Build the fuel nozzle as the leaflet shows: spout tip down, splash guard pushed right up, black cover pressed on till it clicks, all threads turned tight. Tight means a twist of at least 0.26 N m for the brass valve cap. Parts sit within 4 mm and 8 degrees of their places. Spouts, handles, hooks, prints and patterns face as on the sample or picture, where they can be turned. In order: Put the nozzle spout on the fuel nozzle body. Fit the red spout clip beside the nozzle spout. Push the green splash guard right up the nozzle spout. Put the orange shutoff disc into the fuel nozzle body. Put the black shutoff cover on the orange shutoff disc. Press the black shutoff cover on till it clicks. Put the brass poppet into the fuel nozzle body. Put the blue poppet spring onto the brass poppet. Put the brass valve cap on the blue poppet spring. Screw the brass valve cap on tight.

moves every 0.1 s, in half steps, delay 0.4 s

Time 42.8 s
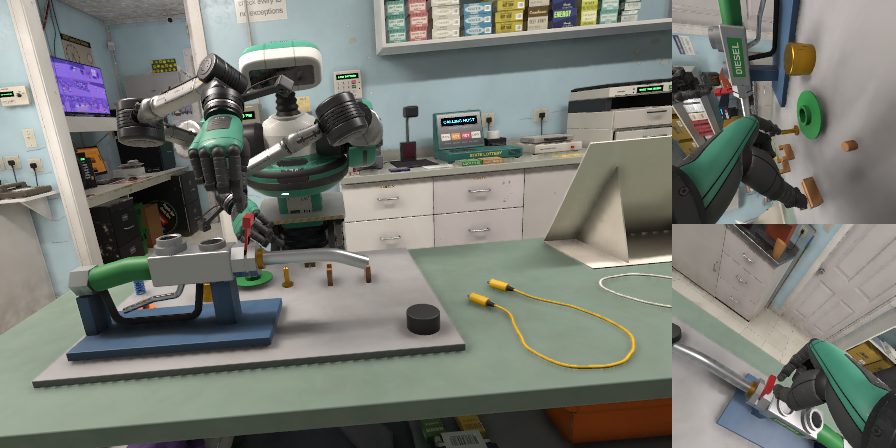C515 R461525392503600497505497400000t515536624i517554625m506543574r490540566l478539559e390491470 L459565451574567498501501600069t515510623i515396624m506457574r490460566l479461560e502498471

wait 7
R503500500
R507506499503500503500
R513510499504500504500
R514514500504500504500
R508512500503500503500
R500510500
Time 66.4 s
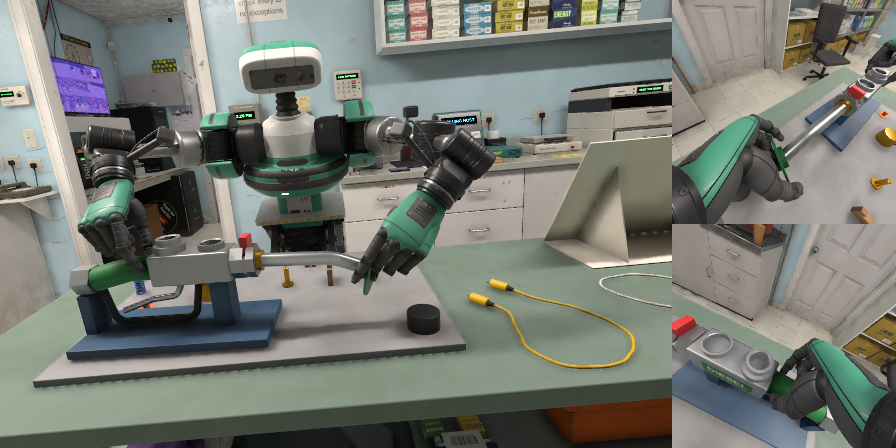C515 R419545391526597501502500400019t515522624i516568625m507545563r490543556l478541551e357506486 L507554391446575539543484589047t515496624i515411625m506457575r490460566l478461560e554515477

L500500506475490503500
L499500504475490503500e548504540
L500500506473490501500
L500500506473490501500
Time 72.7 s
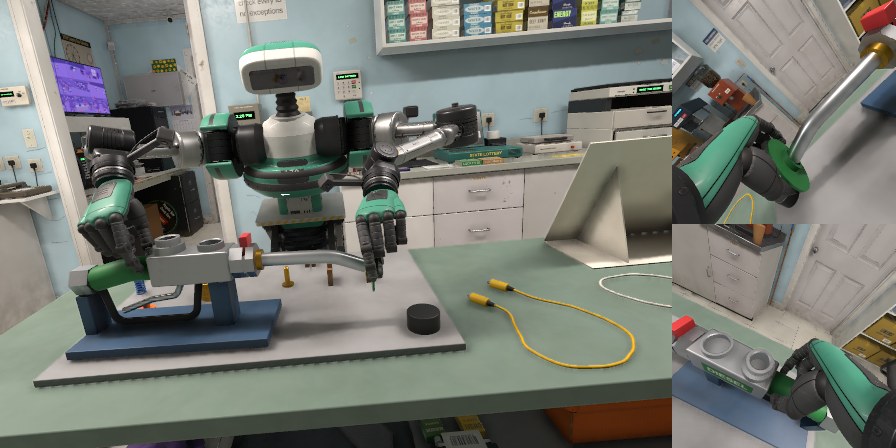C515 R419545391526597501502500400019t515522624i515568625m507545563r490543556l478541551e357506486 L509557389501594465520534592034t515488624i516421626m506457572r490459564l479461558e571508489

R500510500 L500502500501500518500
L500502500501498524500
L500504500501498524500
L497504500500498525500
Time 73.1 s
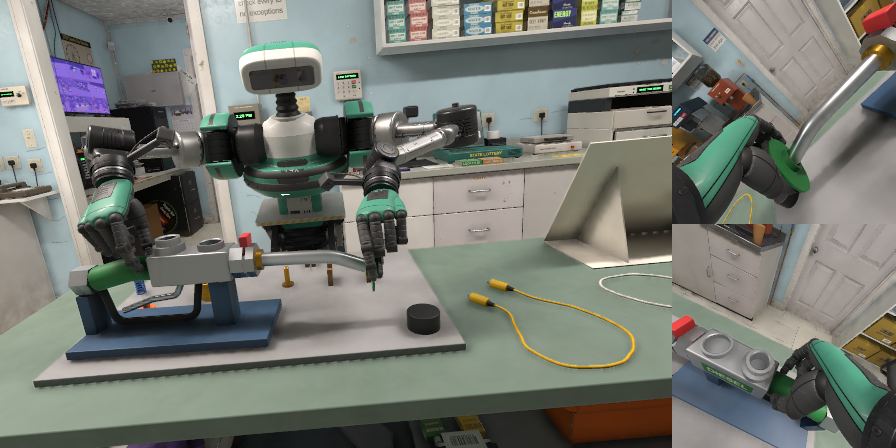C515 R419545391526597501502500400019t515522624i515568625m507545563r490543556l478541551e357506486 L509557389499594465519535592033t515487625i515422626m506456572r490459564l479461558e572509490

L497504500501500527500
R500510500 L499504499501500524500
R501510501 L500502500501498521500t501504500i499494500m500500502r500500502l500500501
R503510500 L497502500501498516500t502510500i500488500
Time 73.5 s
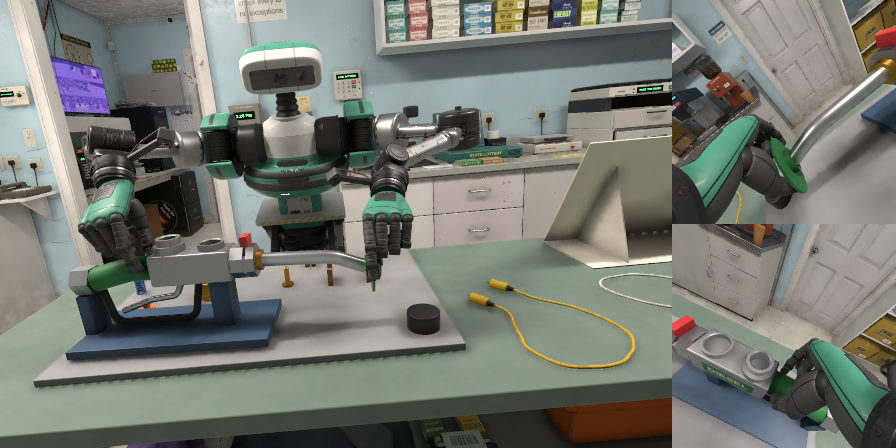C515 R419545391526597500502500400019t515522624i515568625m507545563r490543556l478541551e357506486 L509558389485593466512536592033t514487625i515422626m506456572r490459564l479461558e574511492

R506510500 L494500500500500508500t502512500i500490500
L492496497t502510499
L486494497m499500501
L483494497
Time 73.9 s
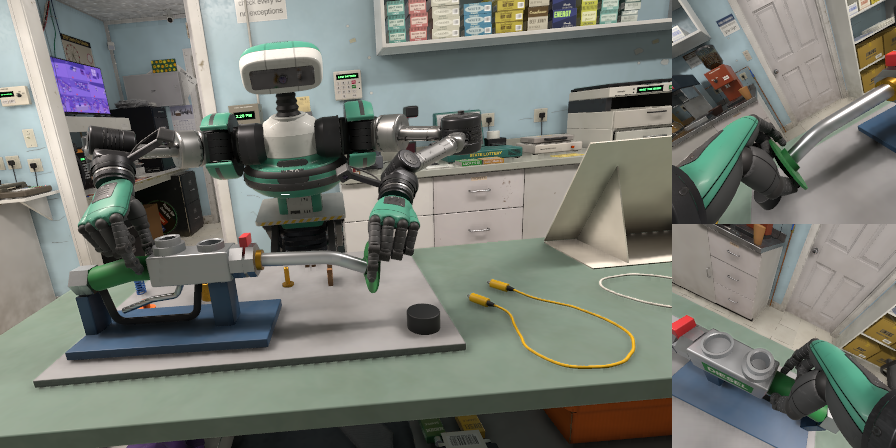C515 R419545391526597500502500400019t515523624i515569625m507545563r490543556l478541551e357506486 L508558389470589466505537593036t514489625i515419626m507457573r490459565l478461559e576514494

L482492498t505500500
L482492498499502499500
Lt509498501
Lt510497501
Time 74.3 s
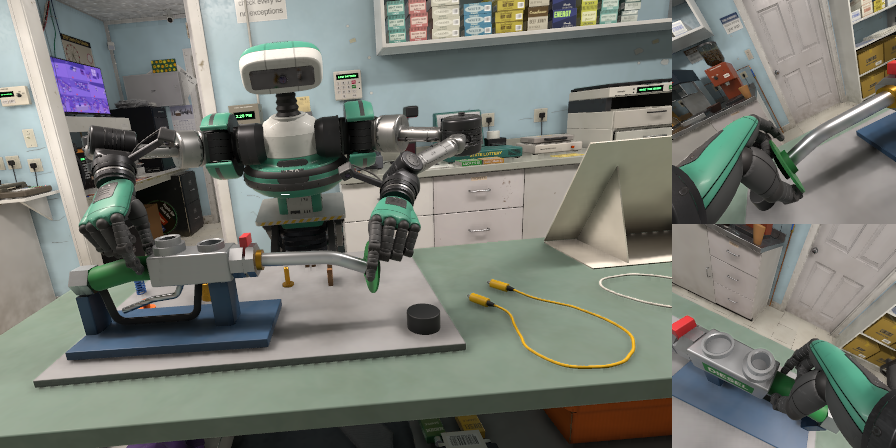C515 R419545391526597500501500400019t514522624i515569625m507545563r490543556l478541551e357506486 L507557389468588466504537593051t511500624i515411626m506457574r490459566l478461559e575514494

Lt511497501
Rt505514498 Lt511496501
Lt511495501
hold
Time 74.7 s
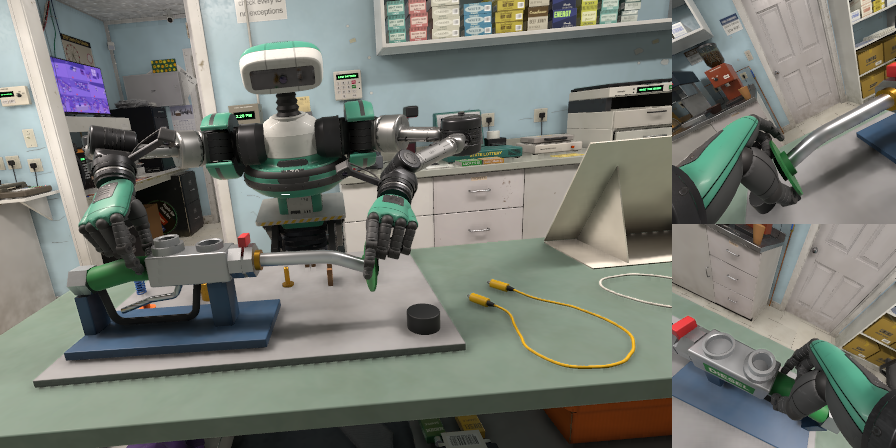C515 R419545391526597500501500400019t513522624i515569625m507545563r490543556l478541551e357506486 L506557389468588466505538592051t510500623i515411626m506457575r490459566l478461559e575514494

Lt510495501
Lt509495501m501500499
Lt508494501
Lt507494500
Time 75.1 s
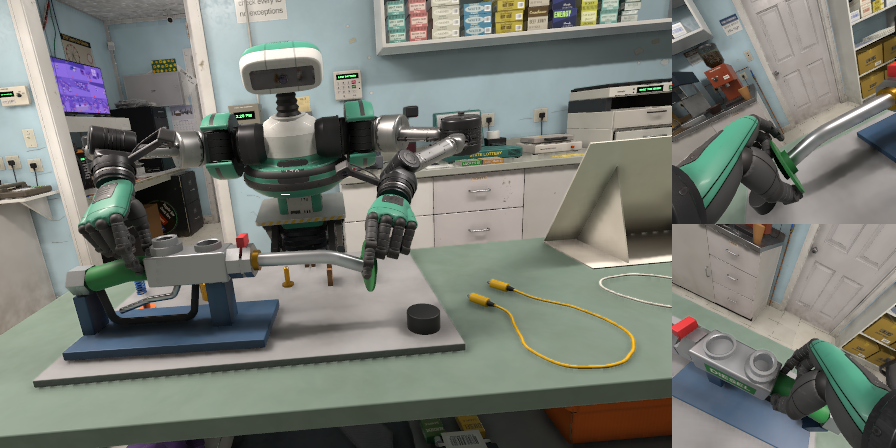C515 R419545391526597500501500400020t514522624i515569625m507545563r490543556l478541551e357506486 L506557389468588465505538592050t514498624i515411626m506456575r490459566l478461559e575514494

hold
hold
hold
R504508501 L493498501500500497500t505501501i500494500m499501499
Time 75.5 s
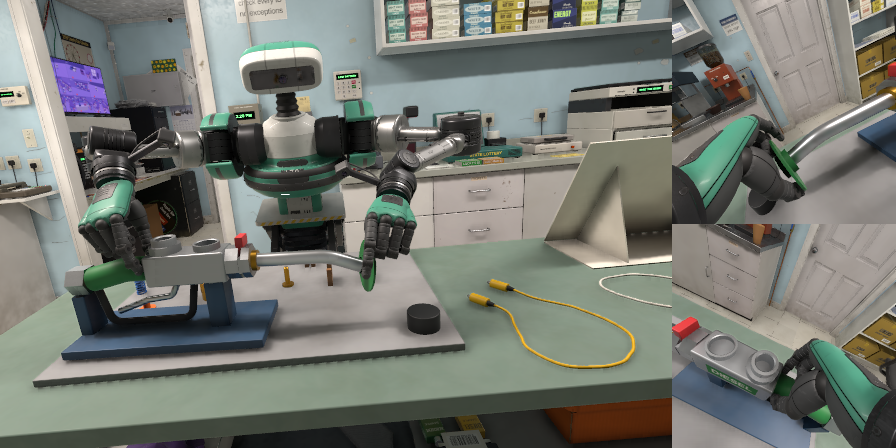C515 R419545391526597500501500400020t514521624i515569625m507545563r490543556l478541551e357506486 L506557389468588465505538592048t516497625i515411626m507456575r490459566l478461559e575514494

L496498501501500496500t505508501i500489500
R503508500 L496498501503498492500t504511500i500490499
R501508501 L499498501502496487500t503510499i500495499
L499496501502494484500t502507499e492486491
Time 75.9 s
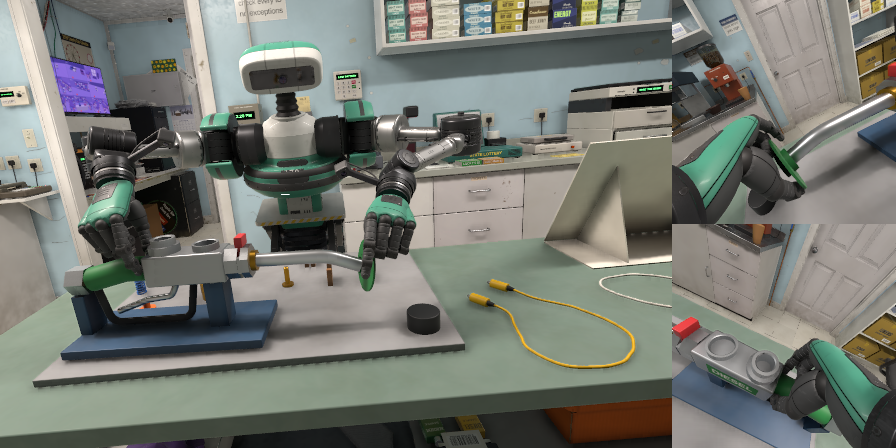C515 R419545391526597500501500400020t514521624i515569625m507545563r490543556l478541551e357506486 L506557389469588465505538592049t517497625i515409626m507456574r490459566l478461559e575514493

L499498501503492480500t501503499m500501501
L500496503503490477500t499501499
L501500504503488475500t498500500
L503498503503488472500t498499500
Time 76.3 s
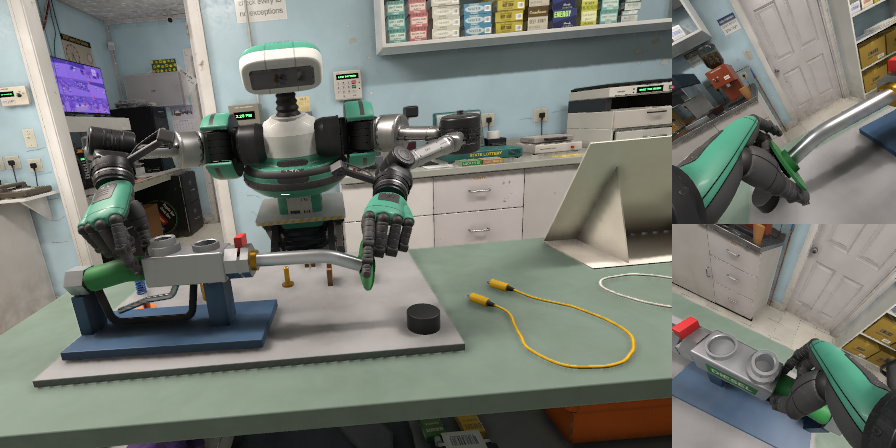C515 R419545391526597500502500400020t515521625i515569625m507545563r490543556l478541551e357506486 L506556389476591466506536593066t520509624i515399625m506457574r490459566l478461559e574512492

L501500501503488472500t497498500m500499500
L501498501503488472500
L503498503504488473500t498499500
L503498503504490473500e476482479
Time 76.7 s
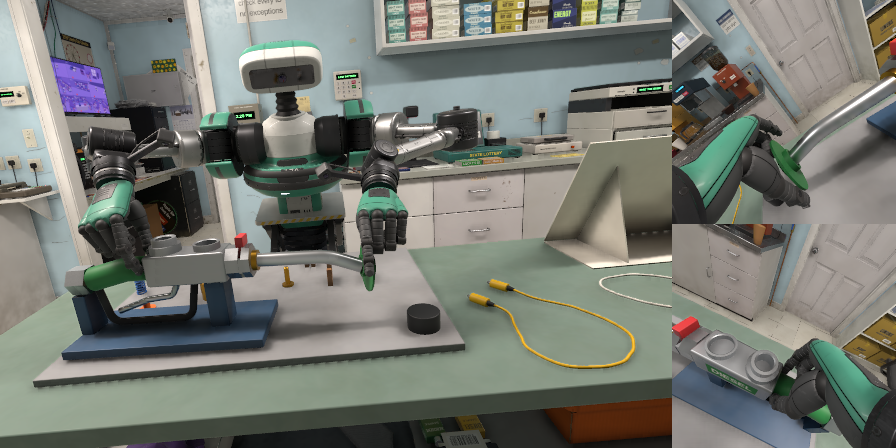C515 R419545391526597500502500400020t515521625i515569625m507545563r490543556l478541551e357506486 L507556390494594467504534594066t518510624i515399625m506457575r490459566l478461559e571510489

Rt501515497i502487497 L503498500504490476500
L503500500503490477500
L500498500503492480500
L501500501502494484500
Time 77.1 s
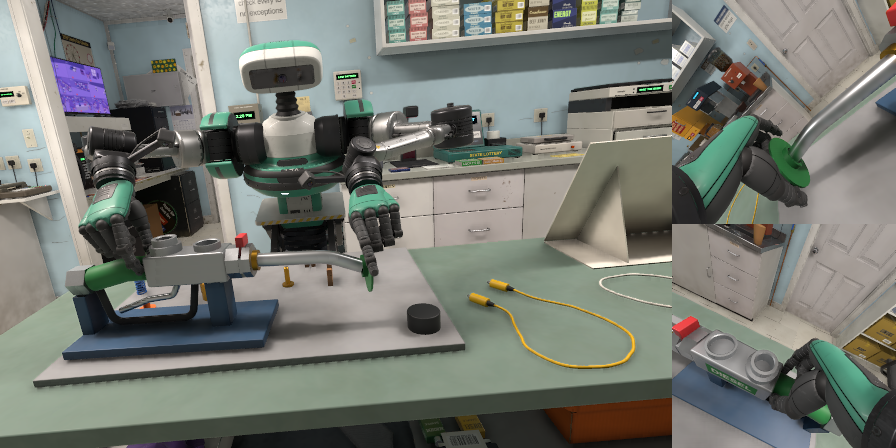C515 R419545391526597500502500400020t516521625i515569625m507545563r490543556l478541551e357506486 L508556391514594469503531595065t515508624i515399625m506457575r490459566l478461559e566507485

L501500501503496489500
L500500500501498493500
hold
hold
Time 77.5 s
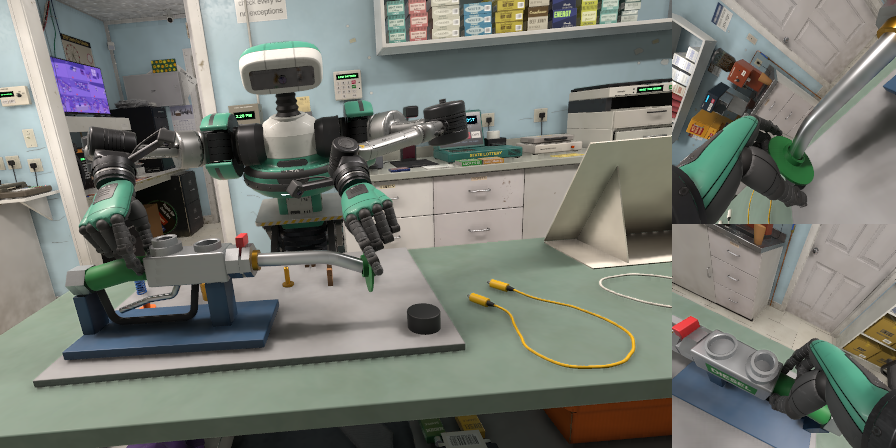C515 R419545391526597500502500400020t515521625i515569625m507545563r490543556l478541551e357506486 L509555391529592472502528596065t515508624i515399625m506457575r490459566l478461559e562505481

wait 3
L500502500
L500504500
hold
hold
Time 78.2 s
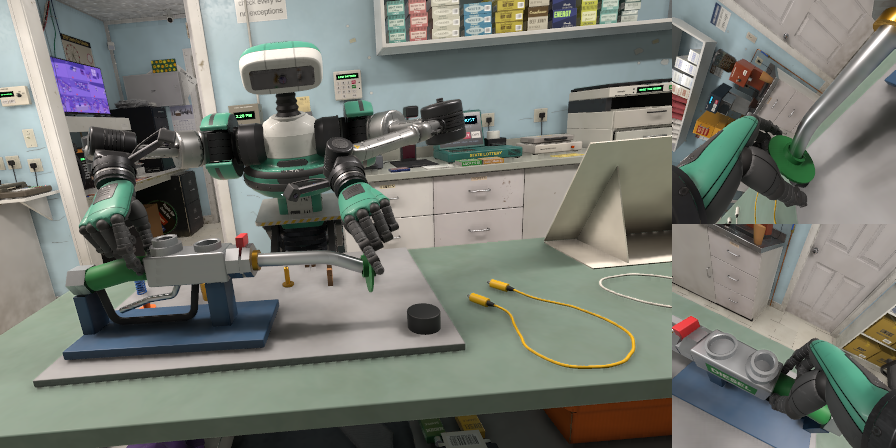C515 R419545391526597500502500400020t515521625i515569625m507545563r490543556l478541551e357506486 L509555391532591473502528596065t515508624i515399625m506457575r490459566l478461559e561505481

hold
L500500500501490499500t500493500i500507500
L500502503501480496500t500487500i500513500
L500502503501480493500t500487500i500513500
L501502501501486490500t500487500i500512500
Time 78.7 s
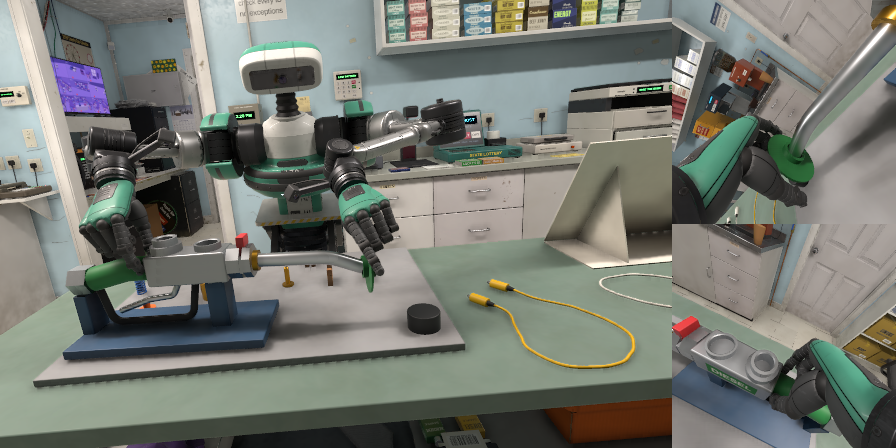C515 R419545391526597500502500400020t515521625i515569625m507545563r490543556l478541551e357506486 L509556391532591473502528596065t515508624i515399625m506457575r490459566l478461559e561505481

L501500501t500487500i500513500
L500500500500498500500t500496500i500504500
L500500500499502510500t500495500i500505500m500500498r500500498l501500499
L501500499500506517500t501491499i501508499m500500497r500500497l501500497e523498514
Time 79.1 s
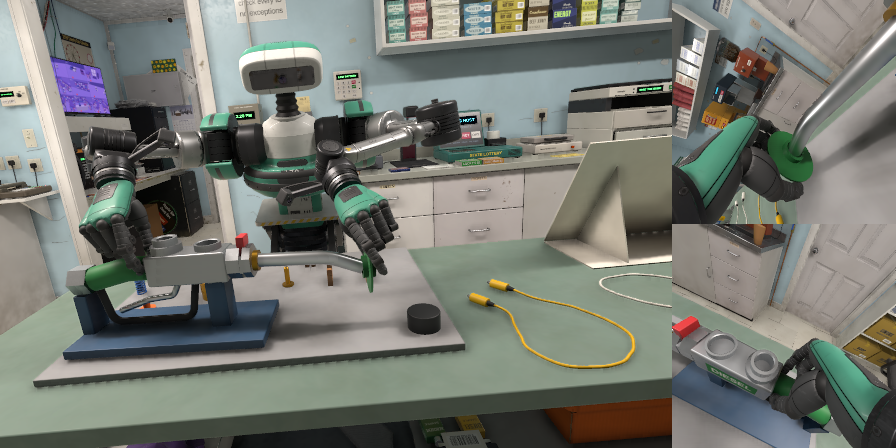C515 R419545391526597500502500400020t515521625i515569625m507545563r490543556l478541551e357506486 L510556392539590478492527596042t515493624i515415625m506457575r490459566l478461559e557505478

L503498500497508523500t501489499i501510499m500500497r500500497
L501498499497508525500t501485498i501513498m500500497r500500497l501500497
L501502499498508530500t501487498i501512498m500500497r500500497
L501502499498510533500t500494499i500505499m500500497r500500497l500500498
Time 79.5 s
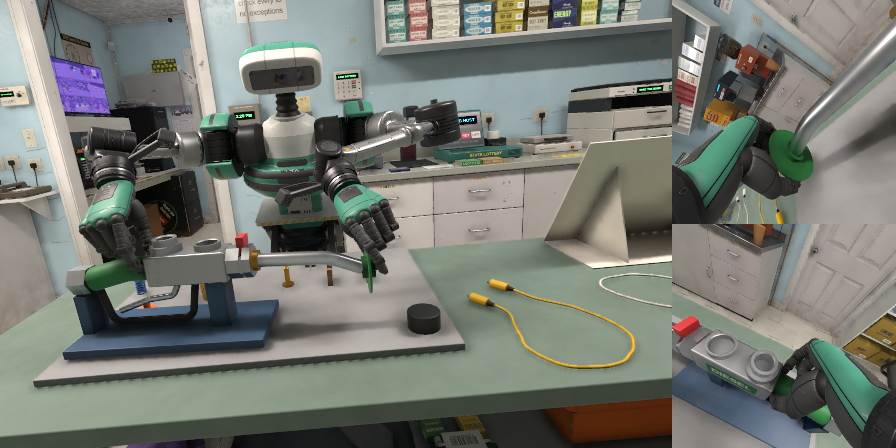C515 R419545391526597500502500400020t515521625i515569625m507545563r490543556l478541551e357506486 L510556392534591478491527596029t515484624i515424625m506456573r490459565l479461558e558505479

L500504500497510534500t500501501i500500501m500500497r500500497l500500498
Rt500515497 L499502499497510534500t500503501m500500497r500499498l500499498
L499504499498508530500t500506501i499494501l500499499
L499502499498508524500t501506501m500500501r499499500l500499501
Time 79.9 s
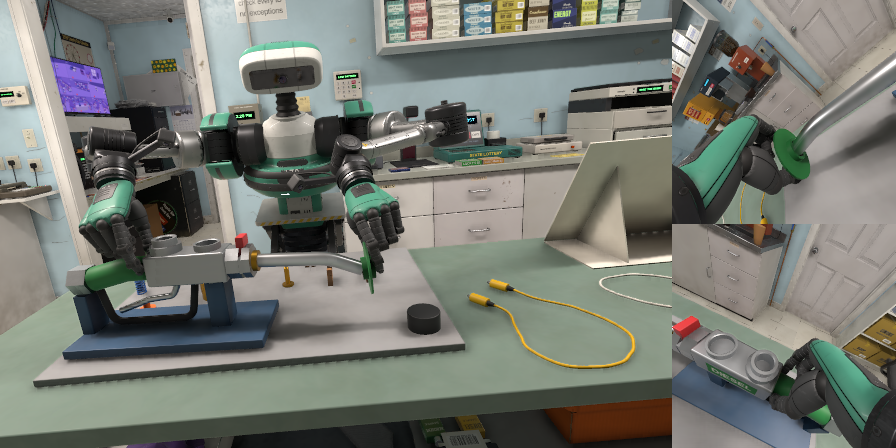C515 R419545391526597500502500400020t515521625i515569625m507545563r490543556l478541551e357506486 L510556392514596475491527596009t515470622i516436623m506457569r490460561l479460555e565507484

L499502499498504516500t501506501i500495501r499500502l500500502e511500511
Lm500500503l500501502
Li501497500m500500503r500500502l500501502
Lt501503500i500498500m500500503r500500502l501501502
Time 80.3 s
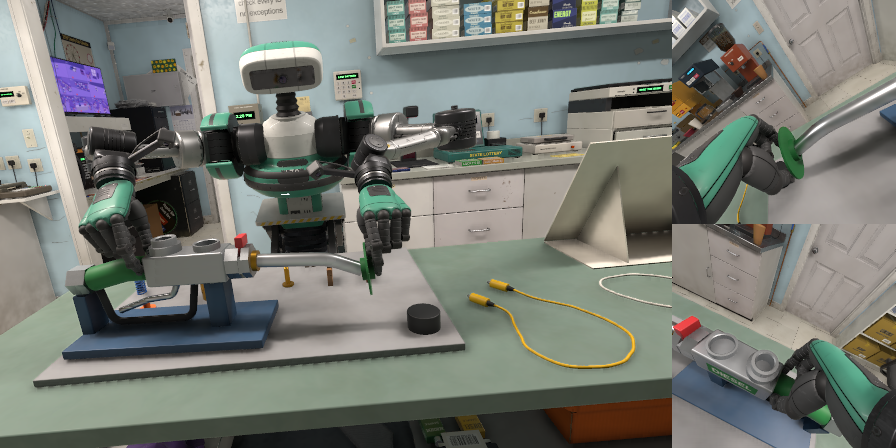C515 R419545391526597500501500400020t515521625i515569625m507545563r490543556l478541551e357506486 L509557392492596473491527596016t514475623i515431624m506457566r490459559l479459553e571510489

Lr500500502
Lm500500502l501500502
Rt501519495i503483495 Li500499500r500500501l500500501
R503510500t502531490i505472490m500500501r500500501 L496502496501506499500t501502500i500499500r500500501l500500501
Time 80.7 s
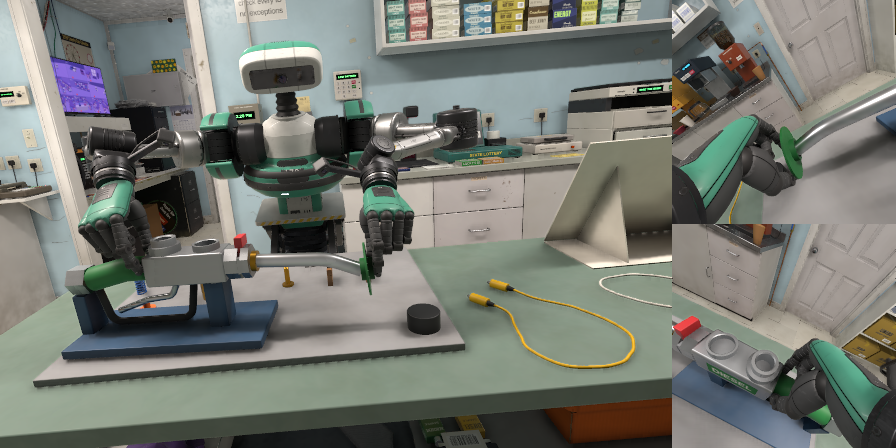C515 R419545391526597500501500400020t515521625i515569625m507545563r490543556l478541551e357506486 L509556392489595472491527596020t514478624i515428625m506457570r490459562l478460556e572510490

R503512500t503538485i506465485 L496502493504510499500t501503501i500499500m500500502r500500502l500500502
Rt503538485i506464484 L497502489507514501500i500499500m500500502
R503514500t503539484i505463483m500500499r499501500 L499502487510514507500
Ri506462483 L499502490511510514500t501501500r500501501
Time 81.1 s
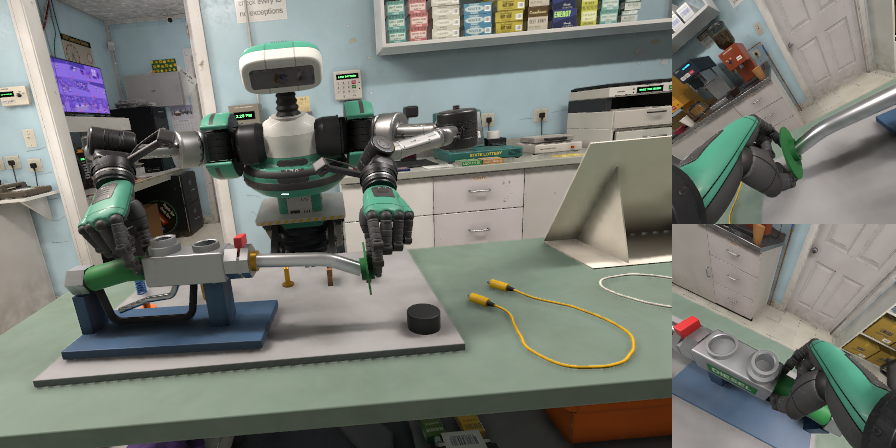C515 R419545391526597500501500400019t515522624i515568625m507545563r490543556l478541551e357506486 L509557391489596473492527596024t514480624i515425625m506457572r490459564l479461558e571510489

L497504494513506521500
L497506497514504526500i501499501
R500516500 L499504499512502527500t502501500
L499504499512502527500i501499500
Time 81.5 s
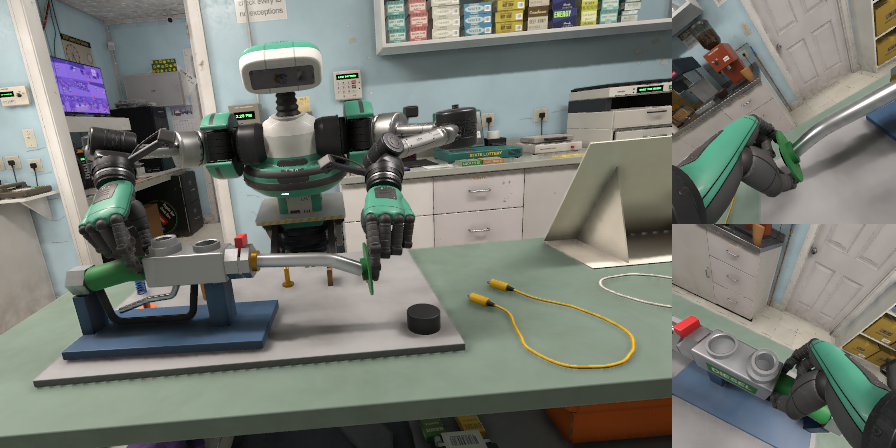C515 R419545391526596500501499400018t515523624i516569625m507545563r490543556l478541551e357506486 L508557390482596480499521598026t514482625i514425625m506457574r490459566l479461559e571509489

L497504497513502524500t503501500
R506516500 L496504499511502520500
R510516499 L493504499507502516500t503501500m500500501
R513516499 L490502499504502510500i501500500
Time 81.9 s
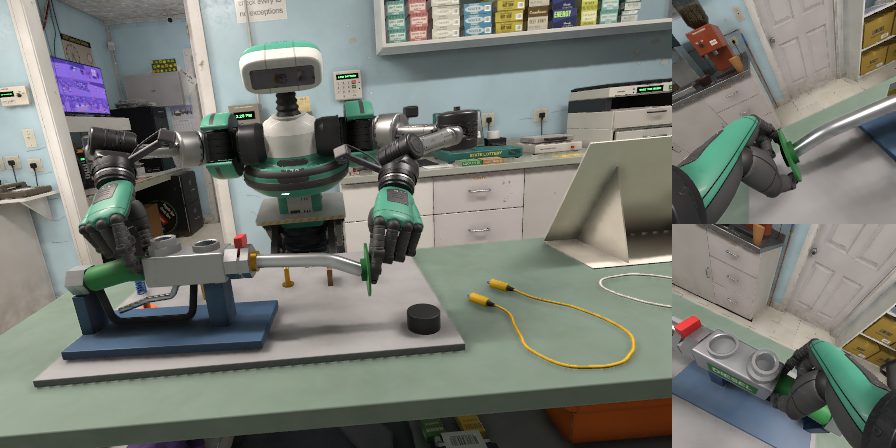C515 R419545391526596500501499400018t515523624i515569625m507545563r489543557l478541551e357506486 L508557390465593488498512599026t514482624i515424626m506457574r490460566l479461559e572511490

R514516500 L487498498t503501500
L482496501t504501501
L477494500
L475494500t506502501
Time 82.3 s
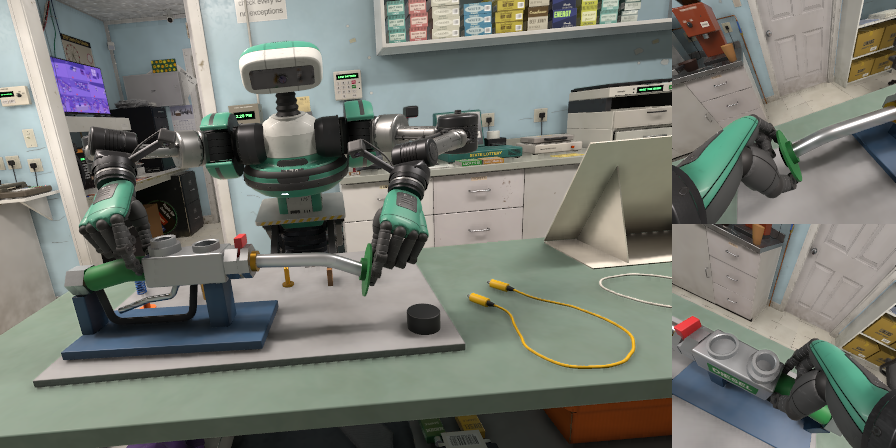C515 R419545391526597500501499400018t514523624i515569625m507545563r489543557l478541551e357506486 L507558390455589494498506600027t514482624i515424625m506457574r490460566l479461559e572513490

L473494501
Lt508502501i502501501
R513516502 L479496501t509502501i503501501
hold
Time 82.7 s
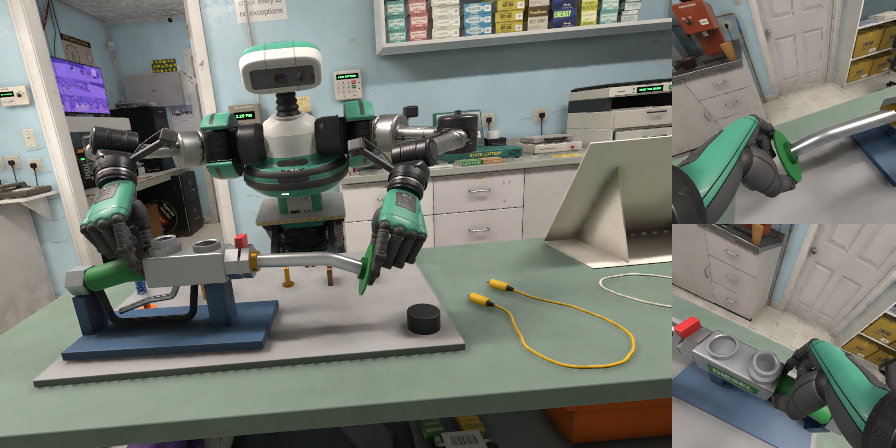C515 R420545391526597500500499400018t513523624i514569625m507545563r489543557l478541551e357506486 L506557390455589494498506600027t512482624i514424625m506457574r490460566l479461559e572513490

Lt510502500
Lt511501500i503502500
Lt511501500i503502500
Lt511501500
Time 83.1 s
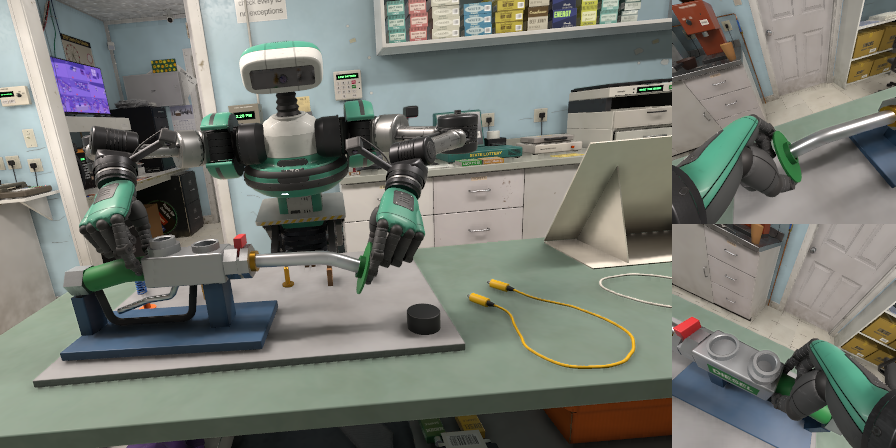C515 R419545391526597499500499400018t513523624i514569625m507545563r489543557l478541551e357506486 L506557390455589494498506600027t512482625i514423626m506457574r490460566l479461559e572513490

Lt511501500i503501500
L479498501t511500500
R517516503 L476498501t511500500e493492493
L473496501
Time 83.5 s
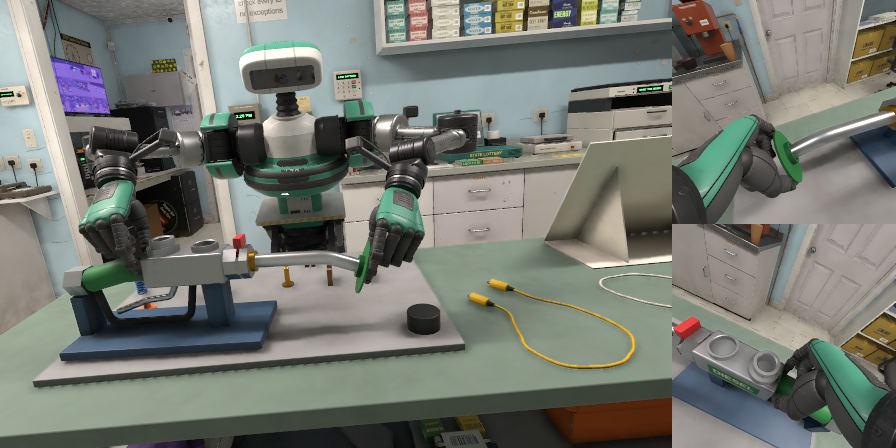C515 R419545391526597499500499400018t512523624i514569625m507545563r489543557l478541551e357506486 L506556390455589494498506600027t513483624i515424625m506457574r490460566l479461559e571513490

R520516503 L470494501t512500500
R523516503 L469496503
L469496503i503501501
hold
hold
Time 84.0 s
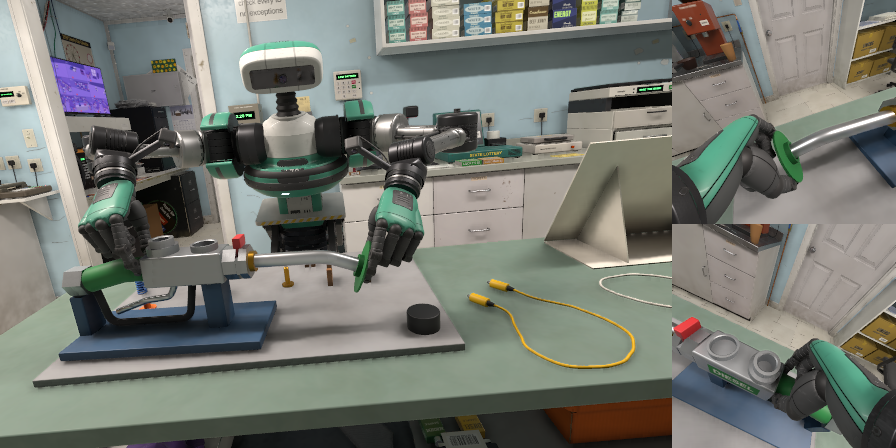C515 R419545391525597499500499400018t512523624i514569625m507545563r489543557l478541551e357506486 L505556390455589494497506600027t514483624i515424625m506457575r490460566l479461559e571512489

Lt513499500
hold
R523516503 L470492501t513499501
R524516504 L463488500500502497500
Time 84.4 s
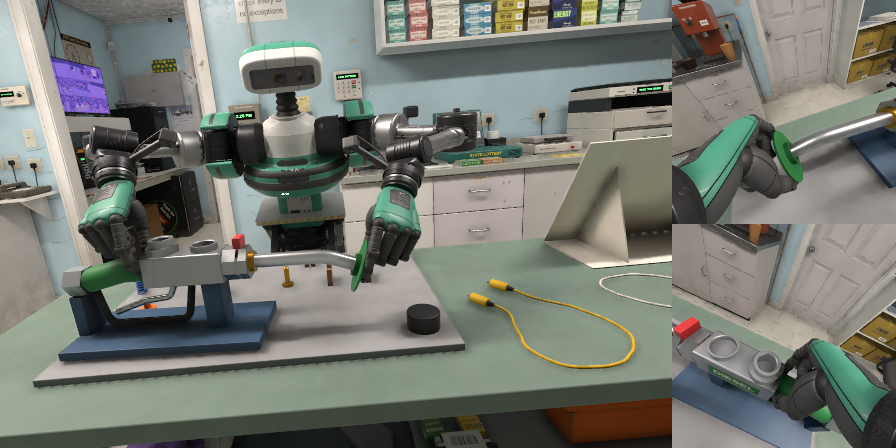C515 R419545391525597499499499400018t512524624i514569625m507545563r489543557l478541551e357506486 L504556390455589494497506600028t514483624i515424626m506457575r490460566l479461559e571511489

R525516503 L460486500501502496500i503502500
R525516503 L460486500500502494500t514498500
L469488500
R524516504
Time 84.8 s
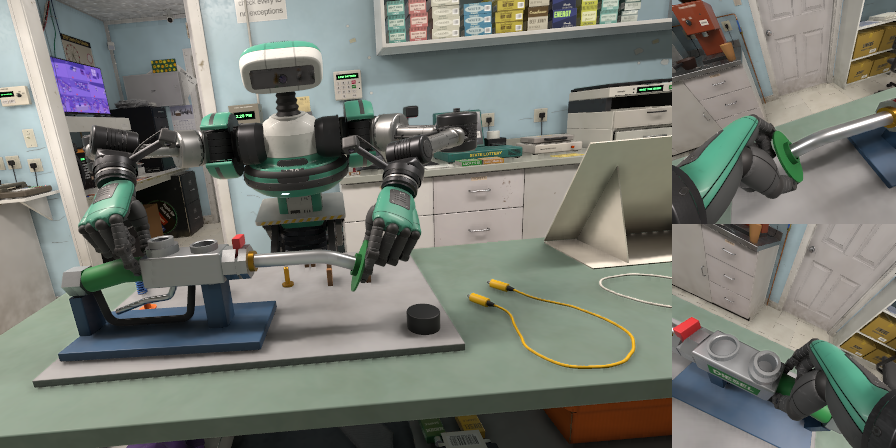C515 R419545391525597499499499400018t512524624i514569625m507545563r489543557l478541551e357506486 L504556390455589494497506600028t514483624i515424626m506457575r490460566l479461559e571511489

L476494501
hold
Lt513498499i503502499
L470492501499506501500
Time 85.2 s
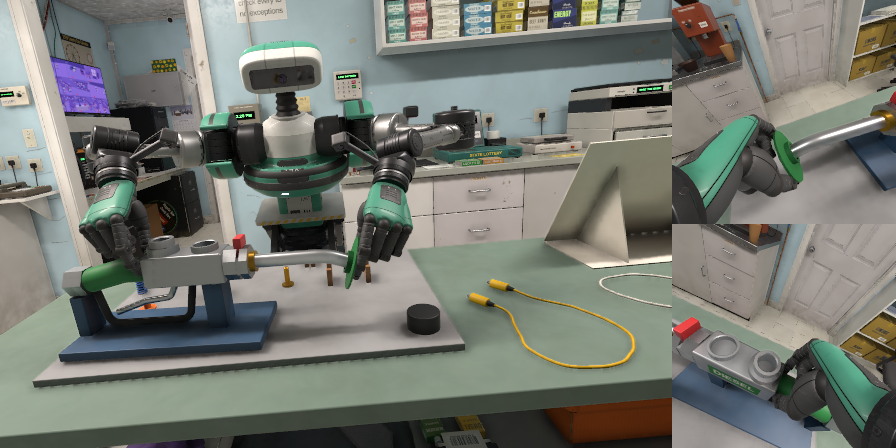C515 R419545390525597499499499400018t512524624i514569625m507545563r489543557l478541551e358506485 L502554390458591494497505600027t515483625i515424626m506457575r490460566l479461559e569510487

L462488498497508500500t513498499
R518516504 L456486498497510500500
L455486500t505497500i501502500
L456488501499506499500t502493500i501506500m500500498r500500498l500500499
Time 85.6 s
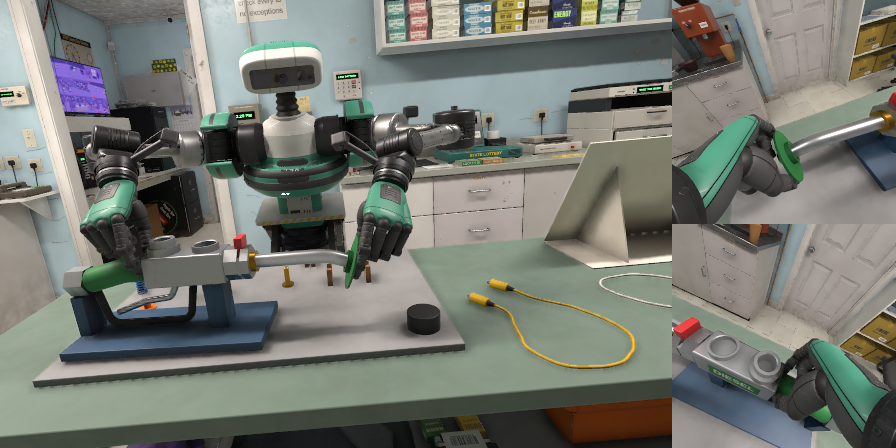C515 R420545391525597499499499400018t512524624i514569625m507545563r489543557l478541551e358506485 L502554390458591494497505600027t515482624i515424625m506457575r490460566l479461559e569510487

L455488502499504496500t502488499i501510499m500500497r500500497l501500497
L456488504499502493500t505489499m500500497r500500497
L458490502499502490500t507493500i502508500m500500497r500500497l501499497
L463492503500504492500t509496500i502506500m500500497r500500497
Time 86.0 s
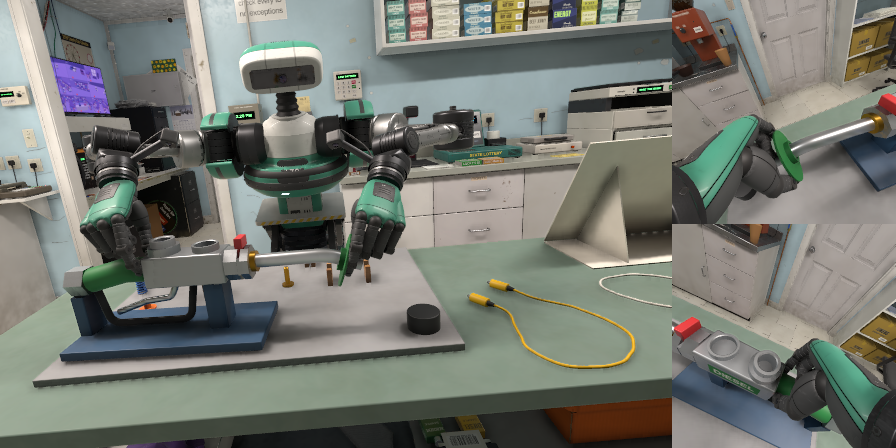C515 R420545391525597499499499400018t512524624i514569625m507545563r489543557l478541551e358506485 L498553389458591495501506600026t512482624i514424625m506457574r490460566l479461559e567510486

L469494503499504496500t509498501i502505500m500500497r500500497l500500498
Lt509499501i502504500m500500497r500499498l500500498
L477496503t509499501m500499499r500499500l500500499
Lt509500501i502503500m500500501r500499501l500500501
